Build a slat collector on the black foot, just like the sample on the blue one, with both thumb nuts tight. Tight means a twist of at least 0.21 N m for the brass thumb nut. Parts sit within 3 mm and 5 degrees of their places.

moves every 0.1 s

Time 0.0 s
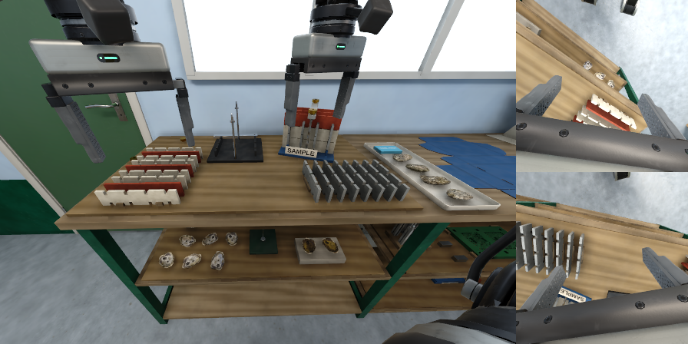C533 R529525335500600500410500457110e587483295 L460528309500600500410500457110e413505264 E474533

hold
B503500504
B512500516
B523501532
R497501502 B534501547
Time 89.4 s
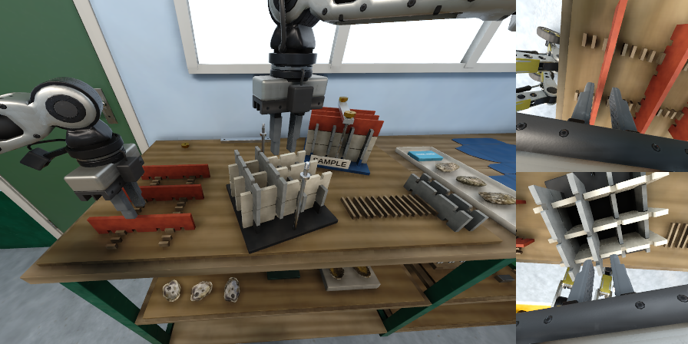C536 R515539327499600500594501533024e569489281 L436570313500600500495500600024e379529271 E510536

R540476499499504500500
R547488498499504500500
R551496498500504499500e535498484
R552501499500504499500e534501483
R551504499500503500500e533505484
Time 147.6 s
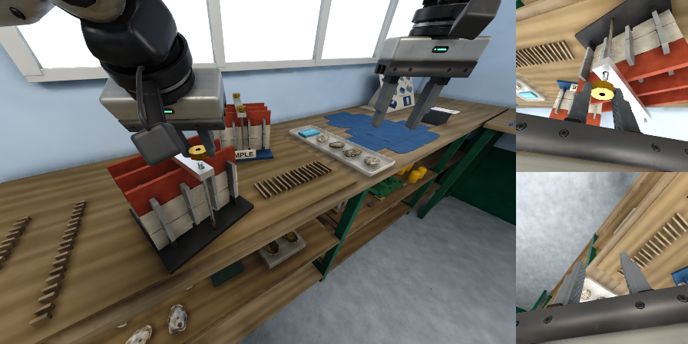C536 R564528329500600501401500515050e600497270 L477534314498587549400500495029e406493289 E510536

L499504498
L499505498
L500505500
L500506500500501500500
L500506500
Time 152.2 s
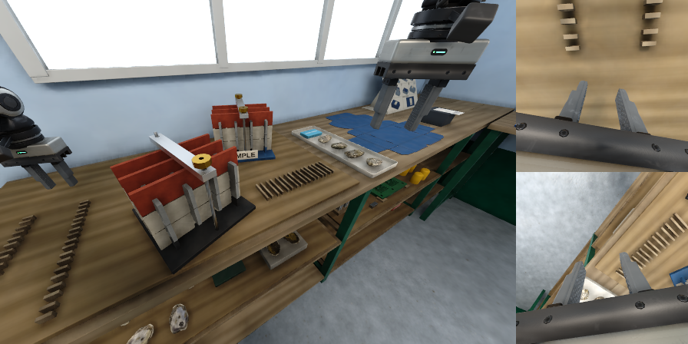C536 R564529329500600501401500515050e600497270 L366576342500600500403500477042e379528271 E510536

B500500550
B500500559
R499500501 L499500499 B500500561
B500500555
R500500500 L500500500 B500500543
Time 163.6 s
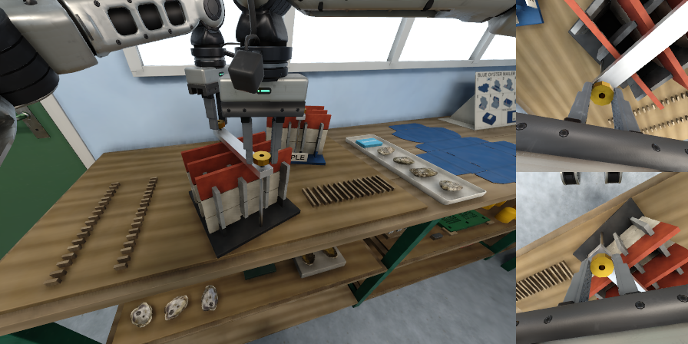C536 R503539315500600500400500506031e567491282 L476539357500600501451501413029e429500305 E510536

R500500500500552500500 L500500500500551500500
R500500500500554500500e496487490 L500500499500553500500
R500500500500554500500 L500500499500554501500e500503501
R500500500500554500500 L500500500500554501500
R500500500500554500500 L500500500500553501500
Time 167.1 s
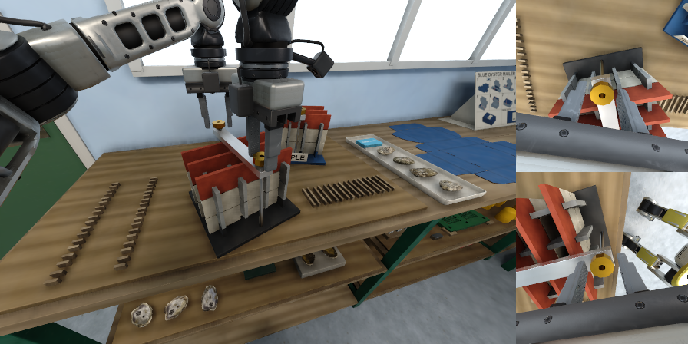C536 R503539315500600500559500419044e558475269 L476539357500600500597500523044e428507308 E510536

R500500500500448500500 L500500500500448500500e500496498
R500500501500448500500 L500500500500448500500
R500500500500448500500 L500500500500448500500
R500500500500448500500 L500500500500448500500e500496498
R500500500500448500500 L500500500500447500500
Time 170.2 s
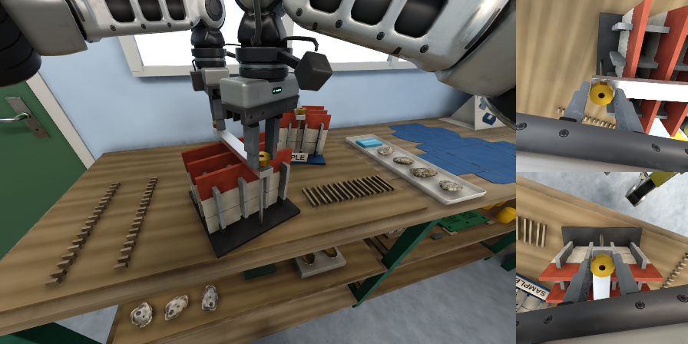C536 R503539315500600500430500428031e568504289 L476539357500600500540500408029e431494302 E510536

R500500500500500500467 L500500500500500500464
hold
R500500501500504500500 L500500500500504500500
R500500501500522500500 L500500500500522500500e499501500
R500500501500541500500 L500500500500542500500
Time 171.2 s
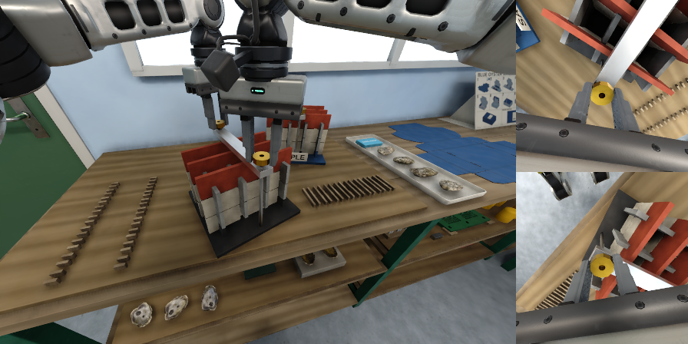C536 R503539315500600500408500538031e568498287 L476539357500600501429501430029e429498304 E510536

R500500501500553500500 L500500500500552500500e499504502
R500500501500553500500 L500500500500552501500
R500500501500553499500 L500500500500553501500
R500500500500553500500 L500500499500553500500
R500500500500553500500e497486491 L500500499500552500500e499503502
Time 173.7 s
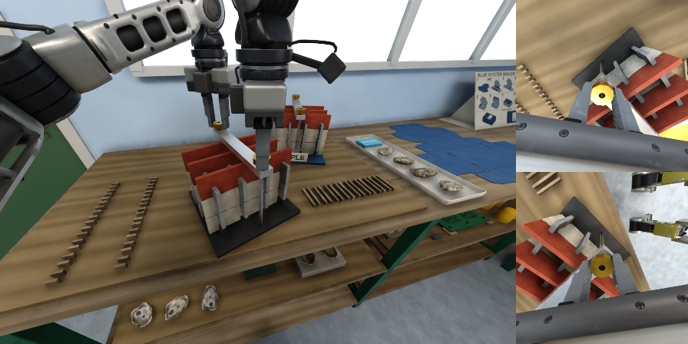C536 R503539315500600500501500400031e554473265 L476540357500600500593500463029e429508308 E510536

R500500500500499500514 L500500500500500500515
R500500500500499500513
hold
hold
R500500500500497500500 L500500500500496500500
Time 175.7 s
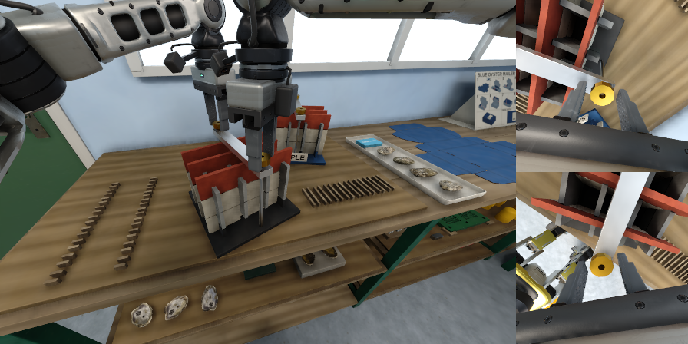C536 R503539315500600500535500594044e567491282 L476540357500600500427499568044e429503306 E510536

R499500500500448500500 L500500500500448499500e500495497
R500500500500448500500e501509506 L500500500500448499500
R500500500500448500500 L500499500500448500500
R500500500500448500500 L500500500500447500500
R500501500500448500500 L500501500500447500500
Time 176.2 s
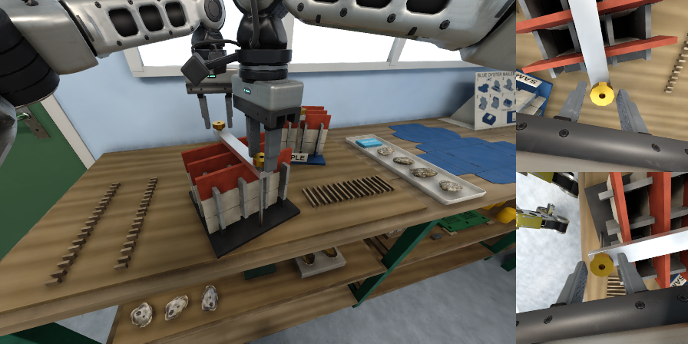C536 R503540315500600500442500581044e568497286 L476540357500600500403500477044e429500305 E510536

R500500500500448500500 L499500500500448500500e501494497
R500500500500447500500 L500500500500448500500
R500500500500447500500 L500499500500448500500
R500500500500448500500e500504502 L500500500500448500500e502493496
R500500500500448500500e500497498 L500500500501448500500
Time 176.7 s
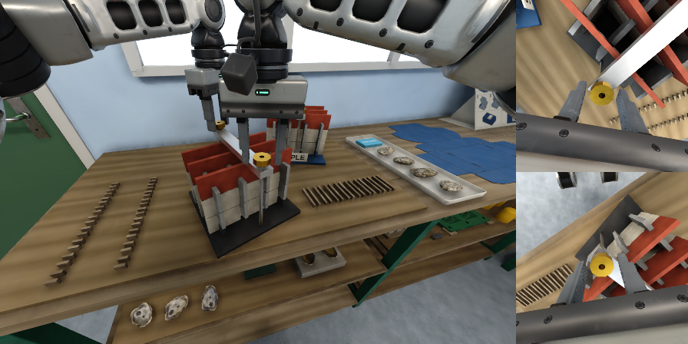C536 R503540315500600500400500496044e568502289 L476540357500600500465500406044e430497303 E510536

R500500499500448500500 L500500500501448500500
R500500500500448500500 L500500500500448499500
R500501500500451500500e499506503 L500500500500451499500e502493497
R500500500500470500500 L500500500500469500500
R500499500500489500500
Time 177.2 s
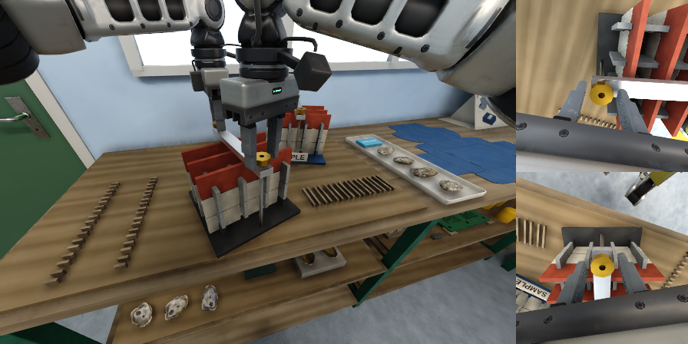C536 R503539315500600500430500428044e568503289 L476539357500600500540500408044e431494302 E510536

hold
hold
R500500499500501500460 L500500500500500500460
R500500499500501500460 L500500500500500500460
R500500500500500500464 L500500500500500500461
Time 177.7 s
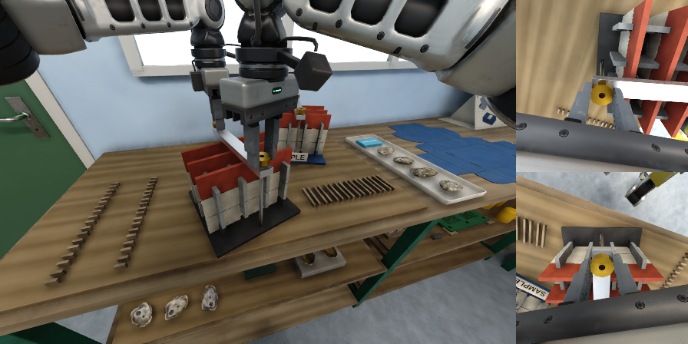C536 R503539315500600500430500428031e568504289 L476539357500600500540500408029e431494302 E510536

hold
R500500500500504500500 L500500500500504500500
R500500500500522500500 L500500500500522500500
R500500500500541500500 L500500500500541500500
R500500500500550500500 L500500500500550500500e498505503
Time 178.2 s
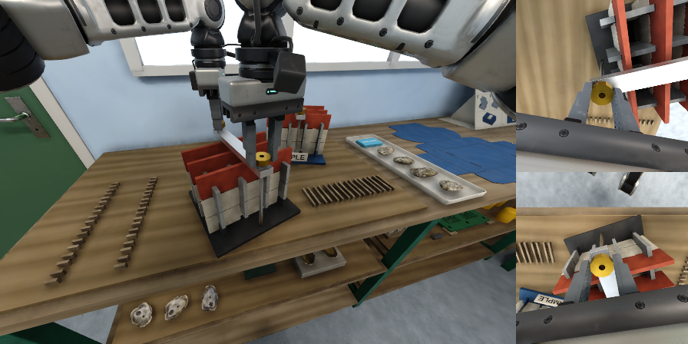C536 R503539315500600500407500462031e568502289 L476540357500600500499500400029e430496303 E510536

R500500500500552500500 L500500500500552500500
R500500500500553500500 L500500500500553500500
R500500500500552500500 L500500499500553500500e498505502
R500500500500552500500e499487493 L500500499500552500500
R500500500500552500500 L500500499500552501500
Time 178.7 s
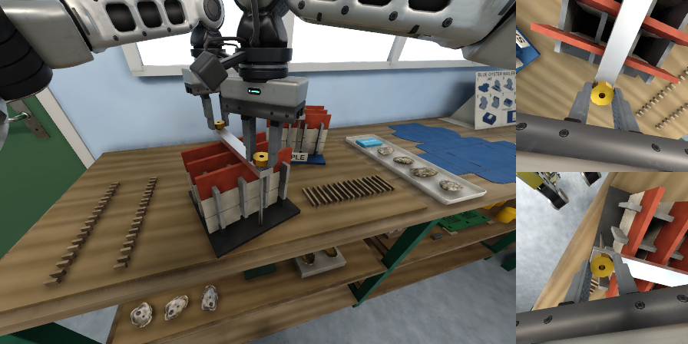C536 R503539315500600500417500556031e568497286 L476540357500600500417501445029e429498304 E510536

R500500500500552500500 L500500499500552500500
R500500500500553500500 L500500499500552500500e499504502
R500500500499553500500 L500500499500553501500
R500500500499552500500 L500500499500553500500
R500500500500552499500e496486491 L500500499500552500500e499504502
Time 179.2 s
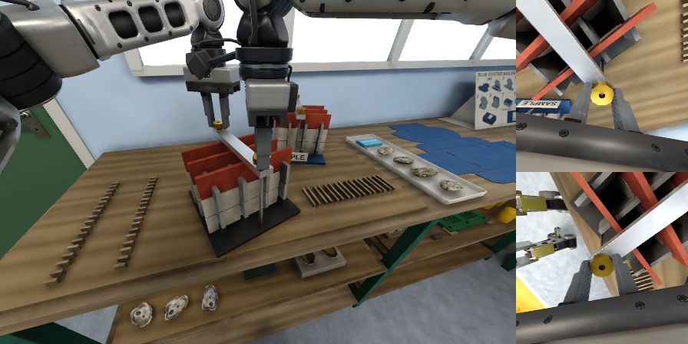C536 R503539315499600500501500600031e567491282 L476539357501600501408500539029e429502305 E510536

R500500500500552499500 L500500499500552501500
R500500500500552500500 L500500499500552501500
R500500500500552500500 L500500499500552501500e500503502
R500500500500552500500 L500500499500553501500
R500500500500552500500e493486489 L500500500500553501500
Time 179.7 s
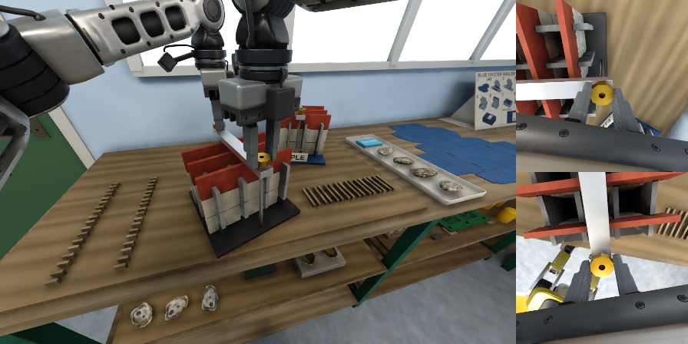C536 R503540315500600500583500555031e565484278 L476540357501600500482500598029e428504306 E510536

R500500500500552500500 L500500500500552501500
R500500500500553500500 L500500500500552501500e500502500
R500501500499553500500 L500500500500552500500
R500501500499552500500 L500500500500552500500
R500500500500552500500e488488487 L500500500500552500500e499502500
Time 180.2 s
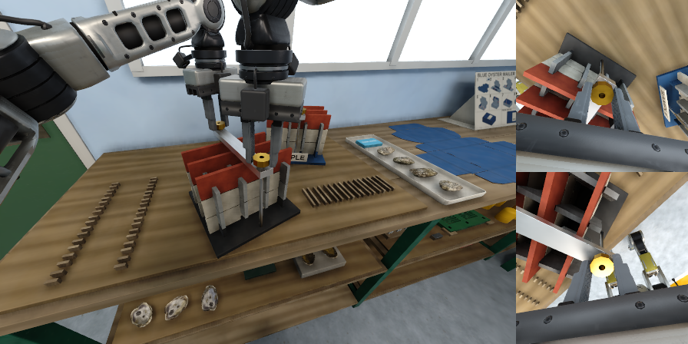C536 R503540315500600500592500461031e560478272 L476540357500600500571500570029e429507307 E510536

R500500500500552500500 L500500500501553500500
R500500500500552500500 L500500500501553500500
R500500500500552499500 L500500500500552500500
R500500500500552499500e490495492 L500500500500552500500e500501500
R500500500500548500500e498499499 L500500500500549500500
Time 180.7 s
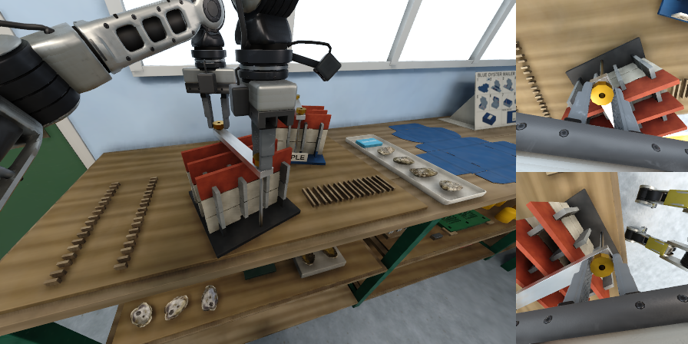C536 R503540315500600500519500402031e554473265 L476540357500600500598500480029e429508308 E510536

R500500500500530500500 L500500500500531500500
R500500500500511500500
hold
hold
R500500500500500500515 L500500500500500500515
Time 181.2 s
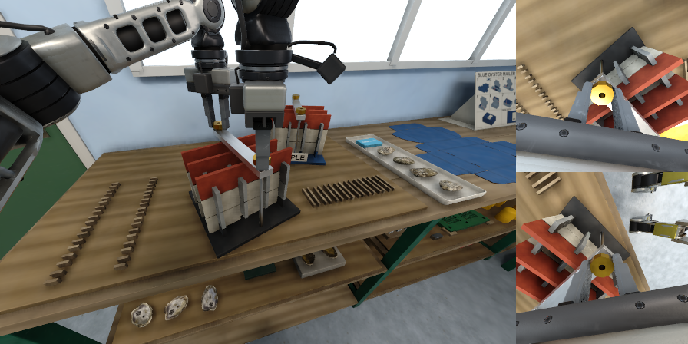C536 R503540315500600500501500400036e554473265 L476540357500600500593500463029e428508308 E510536

R500500500500500500513
hold
hold
R500500500500496500500 L500500500500496500500
R500500500500478500500 L500500500500478500500
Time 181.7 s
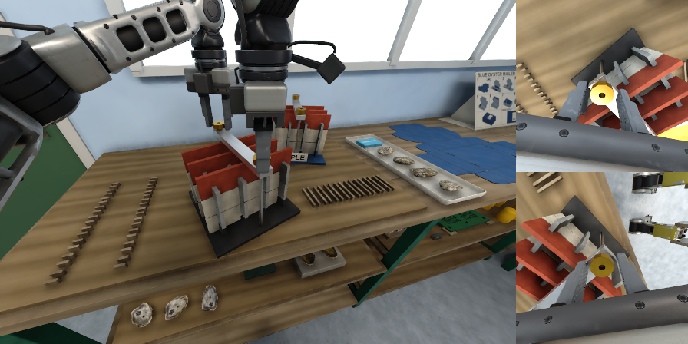C536 R503540315500600500508501400044e554473266 L476540357500600500595500469044e428508308 E510536

R500500500500459500500 L500500500500459500500
R500501500500450500500 L500500500500450500500
R500500500500448500500 L500500500500448500500e500495498
R500500500500448500500 L500500500500448500500
R500500500500448500500 L500500500500448500500
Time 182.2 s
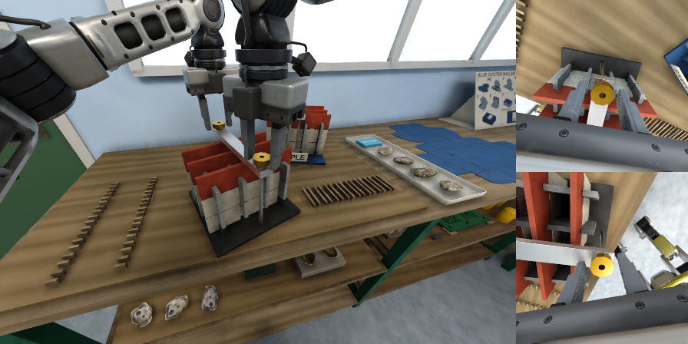C536 R503540315500600500585500447044e561478272 L476540357500600500581500558044e428507307 E510536

R500500500500448500500 L500500500500448500500e500496498
R500500500500448500500 L500500500500447500500
R500500500500448500500 L500499500500447500500
R500500501500448500500 L500500500500448500500e500495498
R500500501500448500500 L500500500500448500500
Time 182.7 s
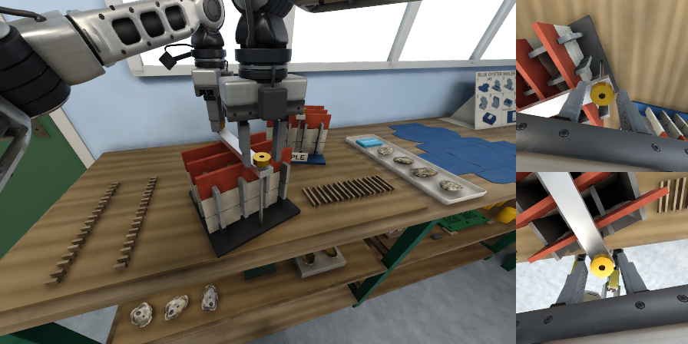C536 R503540315500600500591500542044e565486279 L476540357500600501496499600044e428505307 E510536

R500500500500448500500e505510508 L500500500500448500500
R500501500500448500500 L500500500500448500500
R500501500500448500500 L500500500500448500500
R500500499500448500500 L500500500500448500500e500495497
R500500500500448501500 L500500500500448499500
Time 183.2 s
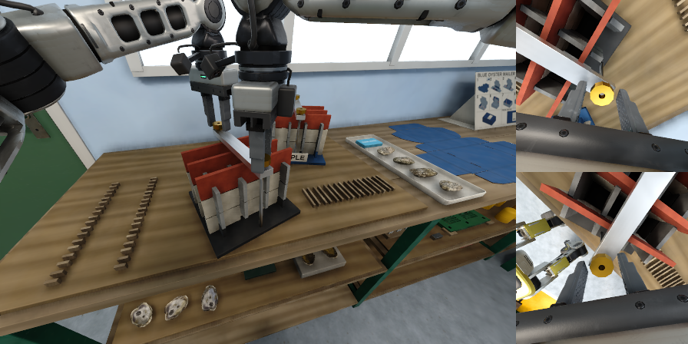C536 R503540315500600500516500599044e567492283 L476540357500600500415500553044e429503306 E510536

R500500500500448500500 L500500500500448499500
R500500500500448500500e501509505 L500501500500447500500e501494497
R499500500500447500500 L500500500500447500500
R500500500500447500500 L500499500500448500500
R500500500500448500500 L500500500500448500500e501495497
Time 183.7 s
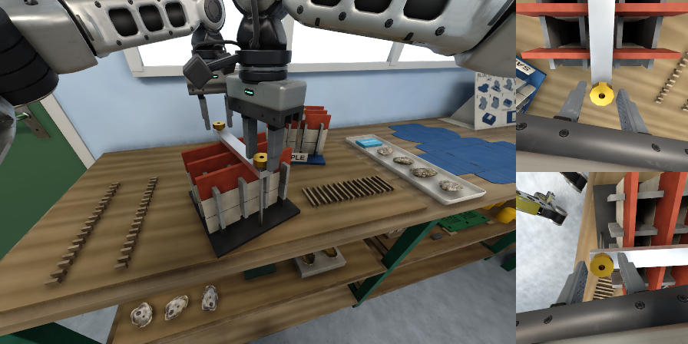C536 R503540315500600500427500568044e568498287 L476540357500600500409500458044e429500305 E510536

R500500500500448500500 L500500500500448500500
R500500499500448500500 L500499499500448500500
R500500500500448500500e500505502 L500500500500448500500e501493497
R500500500500448500500e500497499 L500501501500448500500
R500500500500448500500 L500500500501448500500
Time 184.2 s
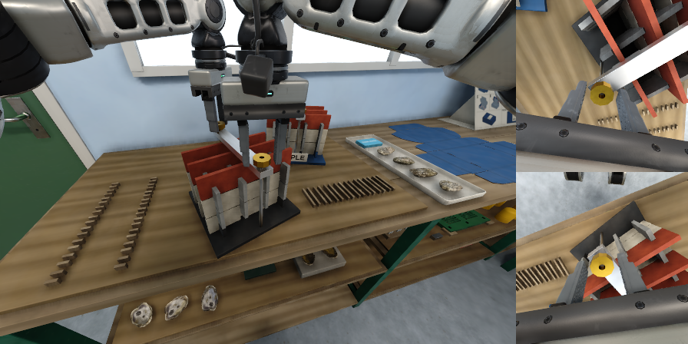C536 R503540315500600500403500477044e568502289 L476540357500600500484500401044e430497303 E510536

R500500500500448500500 L500500500501448500500
R500500500500451500500e499507503 L500500500500451499500e502494496
R500500500500469500500 L500500500500469499500
hold
hold
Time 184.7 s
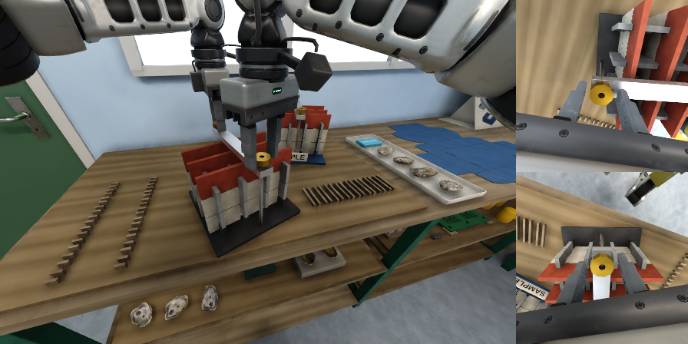C536 R503539315500600500430500428044e568504290 L476540357500600500540500408044e430494302 E510536

hold
R500501500500500500460 L500500500500500500460
R500500500500500500460 L500500500500500500460
R500500500500500500469 L500500500500500500471
hold
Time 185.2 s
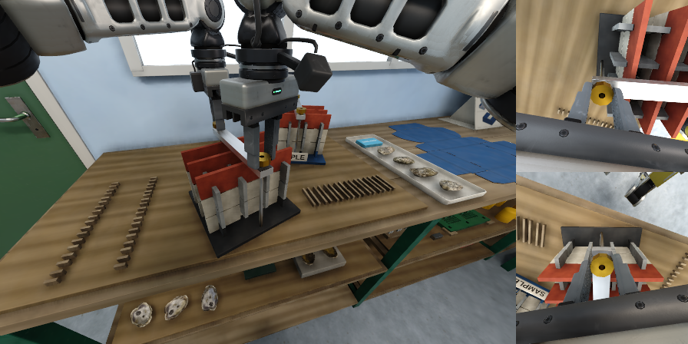C536 R503540315500600500430500428031e568504290 L476540357500600501540500408029e430494302 E510536

R500500500500512500500 L500500500500512500500
R500500500500533500500 L500500500500533500500
R500500500500547500500 L500500500500547501500
R500500500500551500500 L500500500500551501500e499504503
R500500500500552499500 L500500500500552501500
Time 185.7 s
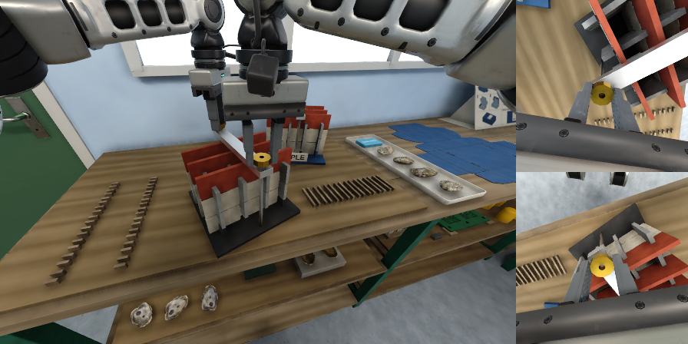C536 R503540315499600500400500491031e568502288 L476540357500600501471501404029e429497303 E510536

R500500500500553499500e499488494 L500500500500553500500
R500500500500553500500 L500500500500553500500
R500500500500552500500 L500500500500552501500e500504502
R500500500500552500500 L500500500500552501500
R500500500500552500500e498488493 L500500500500552501500
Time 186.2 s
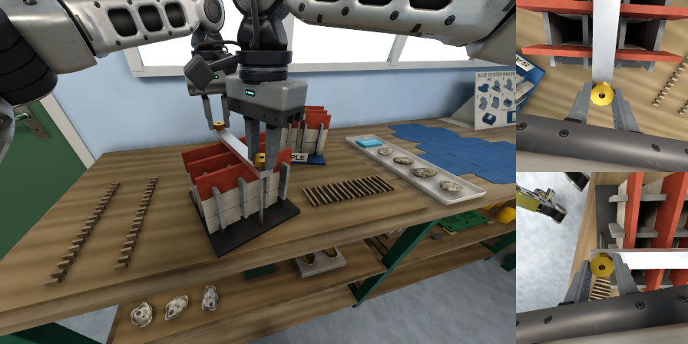C536 R503540315500600500437500578031e568496285 L476540357500600501404501472029e429500305 E510536

R500500500500552500500 L500500500500552500500
R500500500500552500500 L500500500500552501500e500503501
R500500500499552500500 L500500500500552501500
R500500500499552500500e496487491 L500500500500553501500
R500500500500553500500 L500500500500553501500
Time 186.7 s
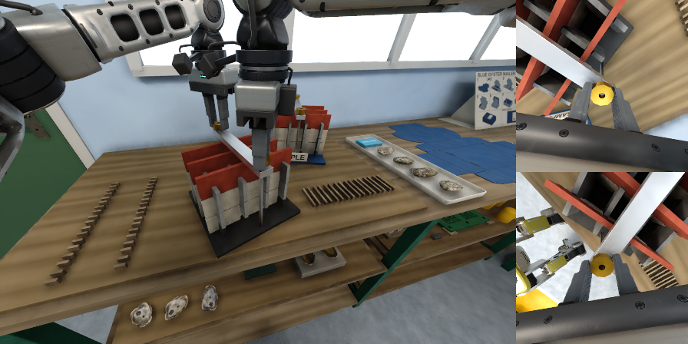C536 R503540315500600500530500596031e567489281 L476540357501600500423500564029e428503306 E510536

R500500500500553500500 L500500500500552501500e500502501
R500500500500552500500 L500500500500552501500
R500500500500552500500 L500500500500552501500
R500500500499552500500 L500500500501552501500e500503501
R500500500499552500500 L500500500501552500500
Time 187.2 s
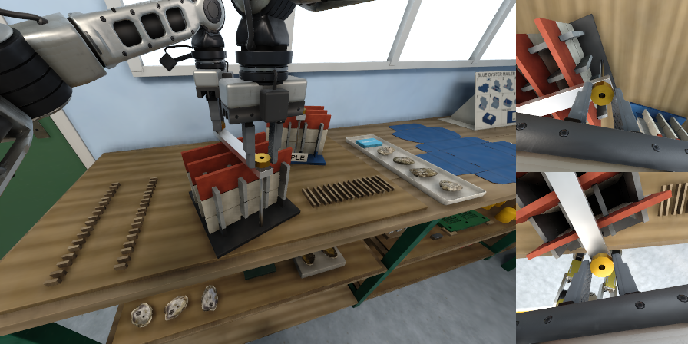C536 R503540315500600500596500528031e564482276 L476540357500600500510500599029e428505307 E510536

R500500500500552500500e490487488 L500500500500553500500
R500500500500552500500 L500500500500553500500
R500500500500552500500 L500500500501552500500e499502501
R500500500500552500500 L500500500501552500500
R500500500500552499500 L500500500500552500500
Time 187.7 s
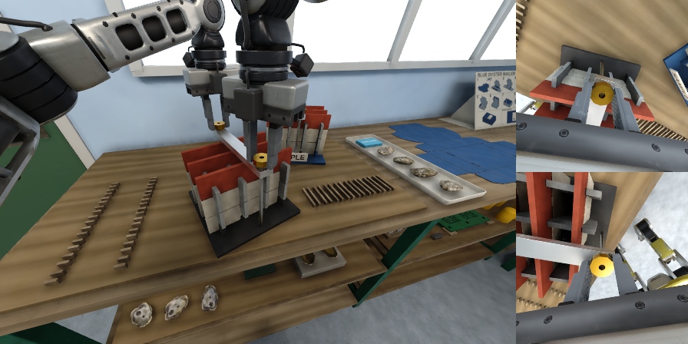C536 R503540315499600500577501436031e559476270 L476540357500600500589500547029e428507308 E510536

R500500500500552499500e484489486 L500500500500552500500e499501500
R500500500499552500500e489493490 L500500500500553500500
R500500500499552500500e492496494 L500500500500553500500
R500500500500541499500e496498497 L500500500500540500500
R500500500500520499500 L500500500500519500500
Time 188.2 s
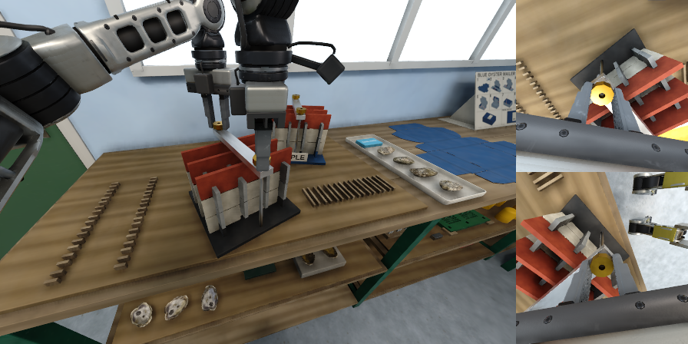C536 R503540315500600500503500400031e554472265 L476540357500600500594500465029e428508308 E510536

L500500500500505500500
hold
hold
R500500500500500500514 L500500500500500500515
R500500500500500500513
hold
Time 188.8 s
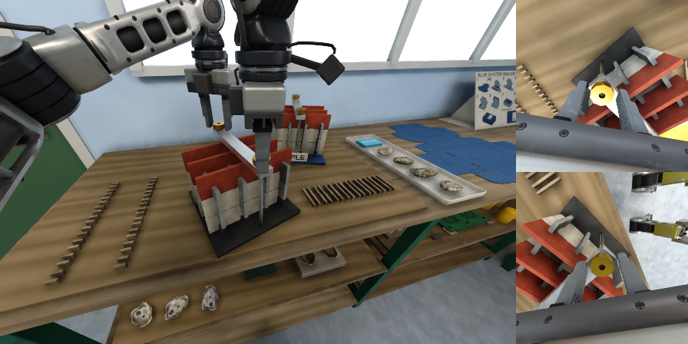C536 R503540315500600501501501400044e554472265 L476540357500600500593500463044e428508308 E510536

hold
R500500500500488500500 L500500500500488500500
R500500500500467500500 L500500500500467500500
R501500500499453500500 L500500500500453500500
R501501500500449500500 L500500500500449500500e499496498
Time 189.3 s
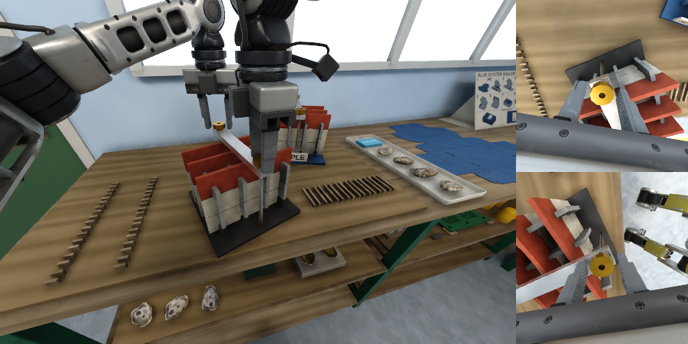C536 R503540315500600500542500409044e557475269 L476540357500600500600500504044e428508308 E510536

R500500500500448500500 L500500500500448500500
R499500500500448500500 L500499500500448500500
R500500501500448500500e509511511 L500500500500448500500e500496498
R500500500500448500500 L500500500500448500500
R500500499500448500500 L500500500500448500500
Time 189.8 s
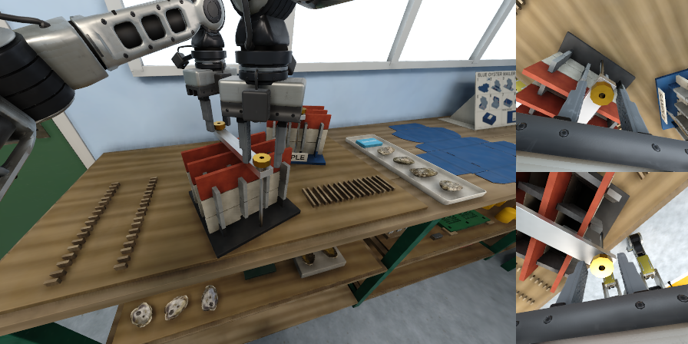C536 R503540315500600500599500484044e563481275 L476540357500600500553500585044e428506307 E510536

R500501500500448500500 L500500500500447500500e500496498
R500501501500448500500 L500501500500447500500
R500500500500448500500e505511508 L500500499500448500500
R500500500500448501500 L500500500500448500500
R500500500500448501500 L500499500500448500500e500494497
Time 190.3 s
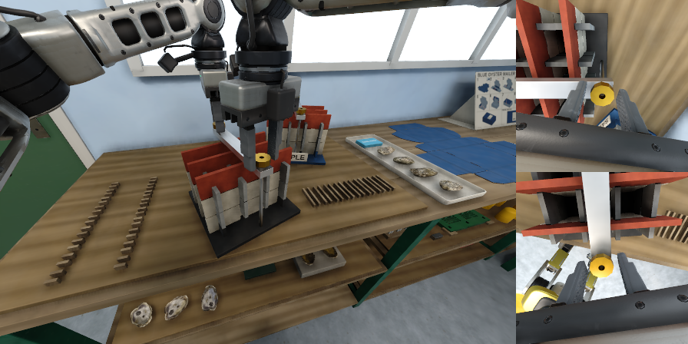C536 R503540315500600500568500573044e566488281 L476540357500600500458500591044e428504307 E510536

R500500500500448500500 L500500500500448500500
R500500500500448500500 L500500500500448500500
R500500500500448500500 L500500500500448499500e500495497
R500500500500448500500 L500500500500448499500
R500500500500448500500e501508505 L500500500500448500500
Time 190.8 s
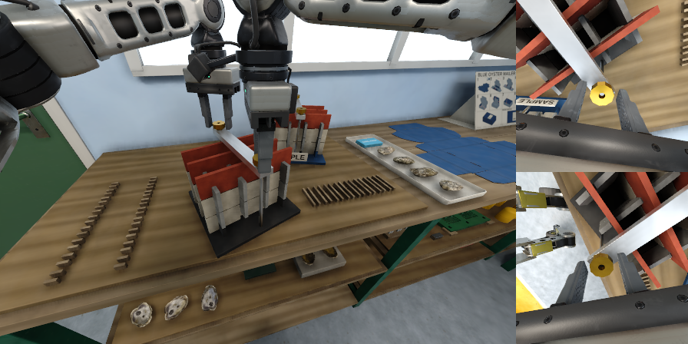C536 R503540315500600500477500597044e568495285 L476540357500600500401500516044e428501305 E510536

R500500500500447500500 L500500500500448500500
R500500500500447500500 L500500500500447500500e501494497
R500500499500448500500 L500500500500447500500
R500500500500448500500 L500500500500448500500
R500500500500448500500 L500500500500448500500e501494497
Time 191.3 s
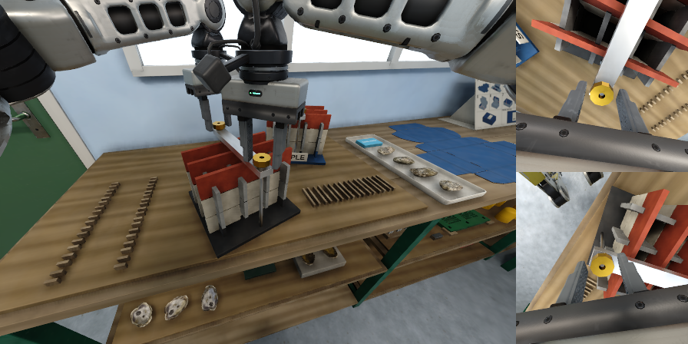C536 R503540315500600500406500535044e568501288 L476540357500600500432500427044e429499304 E510536

R499500500500448500500e499506503 L500500500500460500500
R499500500500448500500e500498499 L500500500500481500500
R500500500500448500500 L500500500500495500500
R500500500500448500500
R500501500500459500500
